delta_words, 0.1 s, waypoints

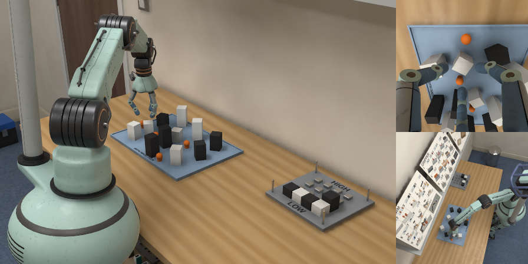R -217 798 1817, 0 100 -1, 99 0 14, 53, tips 0 -34 146, 30 17 146, -30 18 147. Base. Camera 897, -1 44 90, 100 3 0

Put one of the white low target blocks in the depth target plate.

R right 1 down 20 tipaway 0 close 1t500500500i500500500m500500500 B500500500
